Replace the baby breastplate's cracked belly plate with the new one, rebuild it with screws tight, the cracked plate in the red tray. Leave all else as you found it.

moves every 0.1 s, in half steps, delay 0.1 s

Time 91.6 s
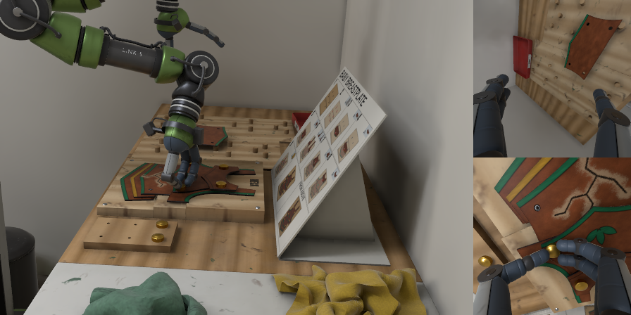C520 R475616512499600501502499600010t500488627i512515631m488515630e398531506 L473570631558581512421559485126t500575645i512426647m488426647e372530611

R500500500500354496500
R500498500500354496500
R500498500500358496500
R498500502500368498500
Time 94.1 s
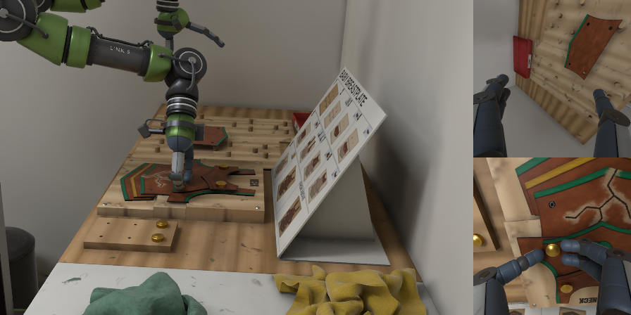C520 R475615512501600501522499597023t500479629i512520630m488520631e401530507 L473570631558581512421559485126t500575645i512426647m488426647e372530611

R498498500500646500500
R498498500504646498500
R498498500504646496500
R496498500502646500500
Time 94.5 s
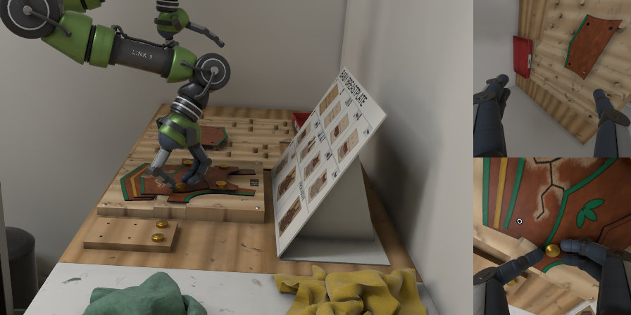C520 R475615512502600500588498548023t500479629i512520630m488520631e409529506 L473570631558581512421559485126t500575645i512426647m488426647e372530611

R498498500502646504500
R500498500502646506500
R500498500502646506500
R498498502502646504500
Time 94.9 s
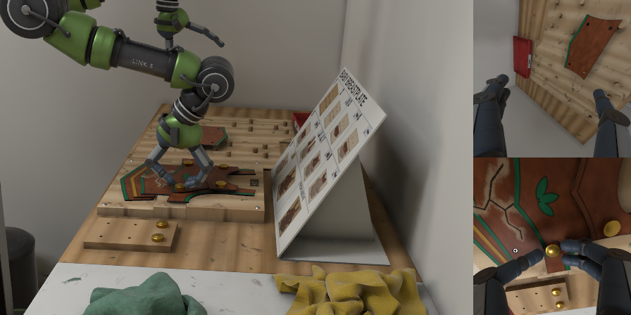C520 R475615512501600500594499467023t500479629i512520630m488520631e409529504 L473570631558581512421559485126t500575645i512426647m488426647e372530611

R498498502502646502500
R496498502500646500500
R498498500500646500500
R498498500500646500500
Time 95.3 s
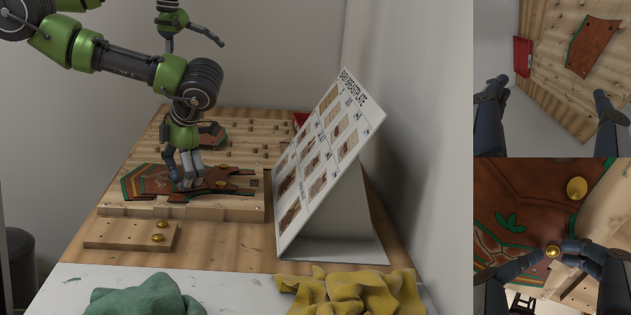C520 R475615512500600499528499404023t500479629i512520630m488520631e399531503 L473569631558581512421559485126t500575645i512426647m488426647e372530611

R498498500502646498500
R498500500500646498500
R498500500500642498500
R498502500500630498500
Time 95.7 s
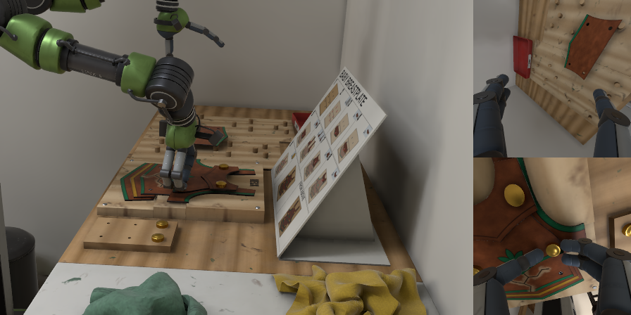C520 R475615512499600500456499410023t500479629i512520630m488520631e385531504 L473569631558581512421559485126t500575645i512426647m488426647e372530611

R498504498500618496500
R500506498500588496500
R500504500500552496500
hold
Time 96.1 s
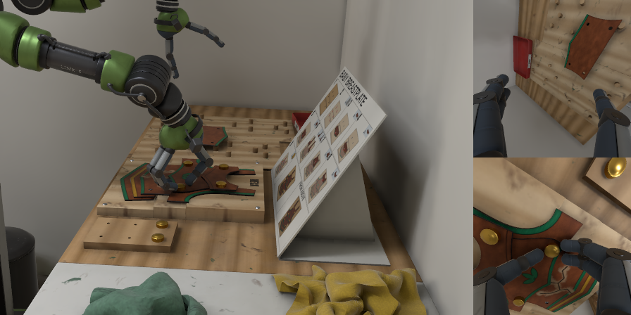C520 R475616512500600500411500454023t500479629i512520630m488520631e378530503 L473569631558581512421559485126t500575645i512426647m488426647e372530611

hold
hold
R498498500
Rt500505500i500495500m500495500
hold
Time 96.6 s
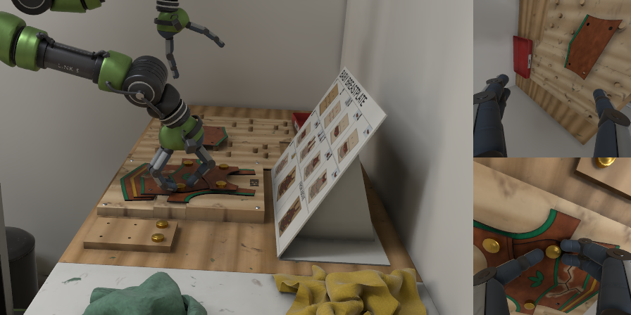C520 R475616512500600500409500459023t500480629i512520630m488520631e378530503 L473570631558581512421559485126t500575645i512426647m488426647e372530611

R498500500500498500500t500505500m500495500
R498500500500494500500t500505500i500495500m500495500
R498500500500488500500t500503500i500495500m500495500
R498500500500472500500t500501499i500499499m500499499
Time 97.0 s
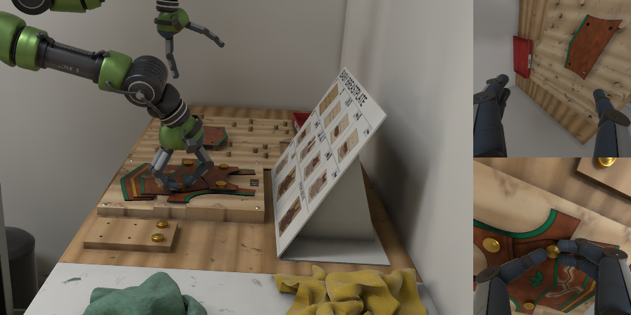C520 R475616512500600500410500457013t500485630i512515631m488515631e378530503 L473570631558581512421559485126t500575645i512426647m488426647e372530611

R498500500500452500500t500503497i500498498m500498498
R498500500498416502500t500505496i500497497m500497497
R498498502500386500500t500506497
R498498502500364500500t500505498i500496498
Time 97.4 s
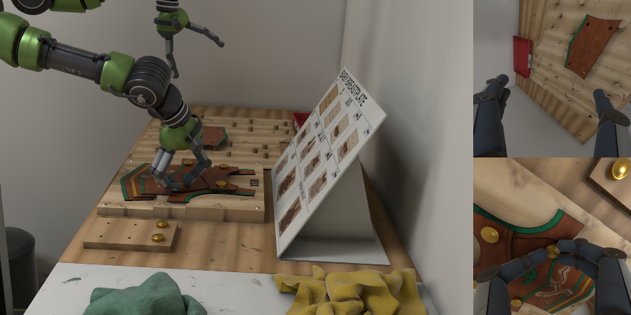C520 R475616512499600499428499431012t500485628i512515630m488514630e383531504 L473570631558581512421559485126t500575645i512426647m488426647e372530611

R498498502502356500500m500496498
R498498500502354500500t500502500i500496499m500497499
R498500498502354500500i500497499m500498499
R498500498500354502500
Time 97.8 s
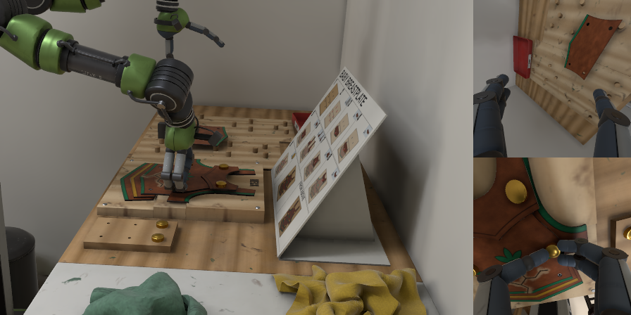C520 R475616513501600499501499400011t500487628i512515631m488514630e395531503 L473569631558581512421559485126t500575645i512426647m488426647e372530611

R498500498500354502500t500503499i500496498m500497498
R498500498500354502500
R498500498500354502500
R498500498498354498500
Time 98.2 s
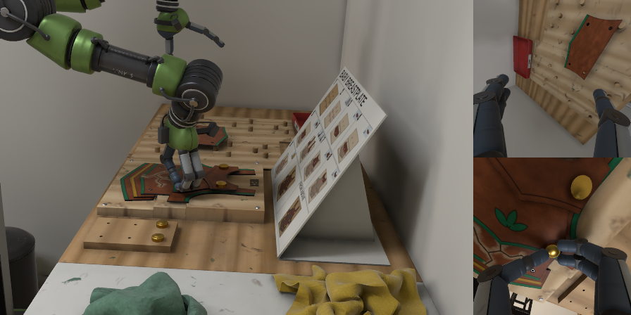C520 R475616512501600501575500434010t500487628i512515631m488514630e408529503 L473570631558581512421559485126t500575645i512426647m488426647e372530611

R498500498498356498500
R498500498498354498500
R500500498496354502500
R500500498496354502500
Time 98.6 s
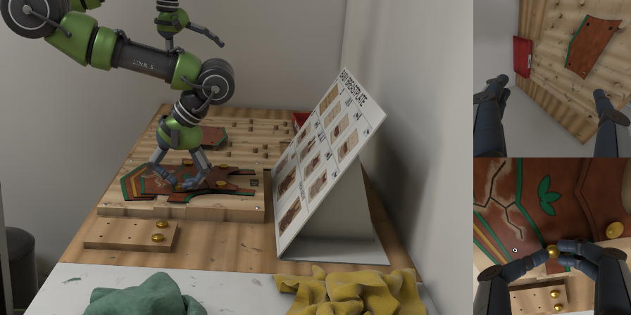C520 R474616512501600502598499521010t500487628i512515631m488514630e411529506 L473570631558581512421559485126t500575645i512426647m488426647e372530611

R500500498496354500500
R500500500498354498500
R500500500498352498500
R500500500498352498500
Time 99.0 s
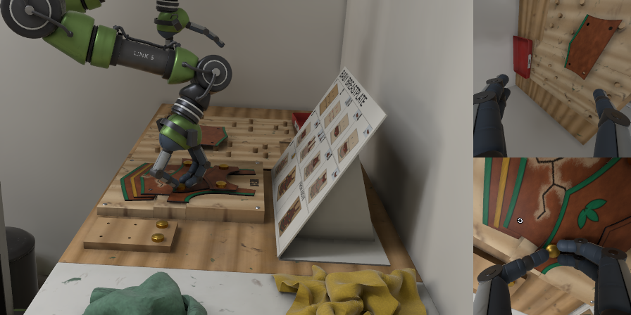C520 R475616512500600501559499581010t500487628i512515631m488514630e405530507 L473570631558581512421559485126t500575645i512426647m488426647e372530611

R500502500498352498500
R500502500500352498500
R500502500500352498500
R500502500500352496500
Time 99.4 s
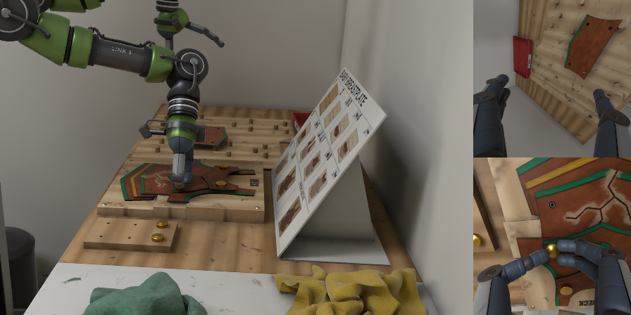C520 R475616512498600501479499598010t500487628i512515631m488514630e393531504 L473570631558581512421559485126t500575645i512426647m488426647e372530611

R500502500500354496500
R498502500500364496500
R496502502502376496500
R498502502502402496500
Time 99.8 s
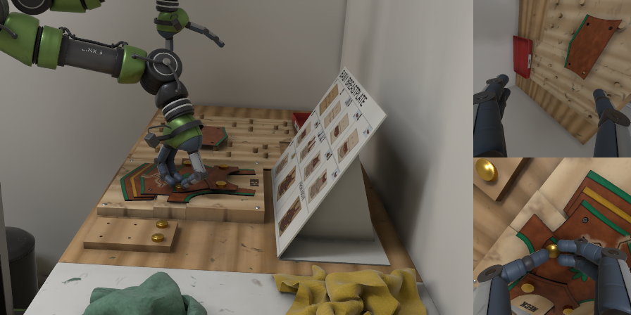C520 R475616512498600500415498552010t500487628i512515631m488514630e381531501 L473570631558581512421559485126t500575645i512426647m488426647e372530611

R498502500502440496500
hold
hold
R498502500500498498500
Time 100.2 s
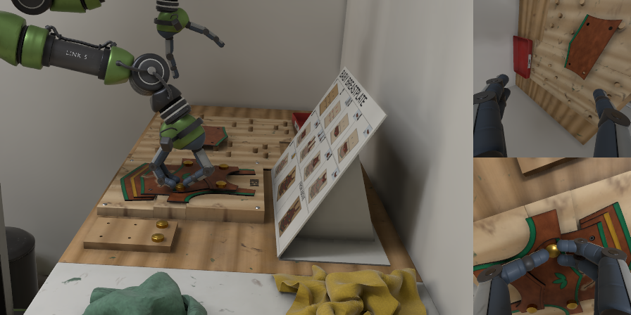C520 R475616512499600500402499520010t500487628i512515631m488514630e379530501 L473570631558581512421559485126t500575645i512426647m488426647e372530611

hold
hold
Ri500496498m500496498
R498500500500504498500t500501500i500498499m500498499
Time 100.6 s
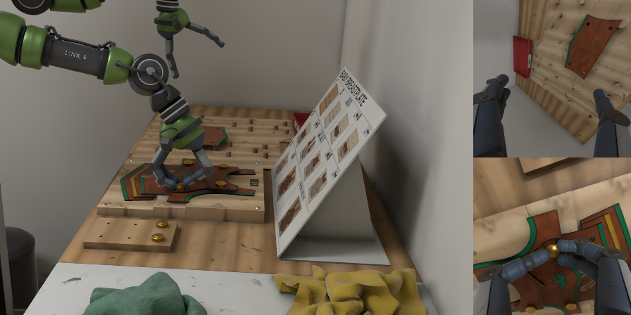C520 R475616512499600500402499520010t500487628i512515631m488514630e378530501 L473570631558581512421559485126t500575645i512426647m488426647e372530611

R498498500500522498500t500496501i500502500m500503500
R498496500500544500500t500492501i500505500m500506500
R498496500502578500500t500492502
R500496498500608500500t500493501
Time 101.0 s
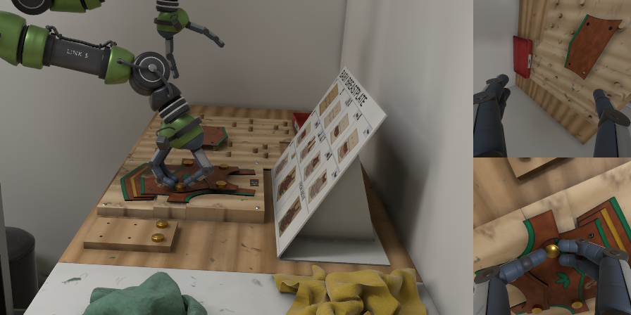C520 R475616512499600501412499547022t500480629i512519631m488519630e380531501 L473570631558581512421559485126t500575645i512426647m488426647e372530611

R500496498500630498500t500498501
R502496498498640498500
R500496500498646498500
R500496500498646500500
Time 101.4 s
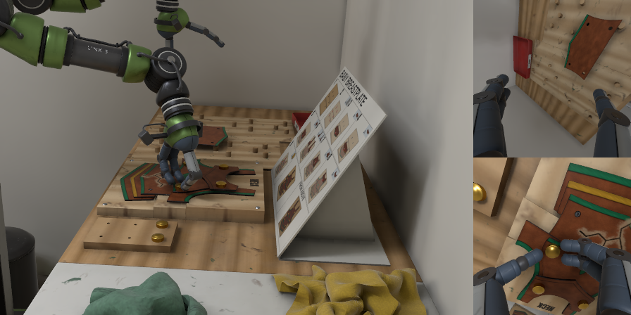C520 R475615512500600501462499593024t500479630i512520631m488520630e390531503 L473570631558581512421559485126t500575645i512426647m488426647e372530611

R498498500498646500500
R498498500500646502500
R496498500500646502500
R496498500500646502500
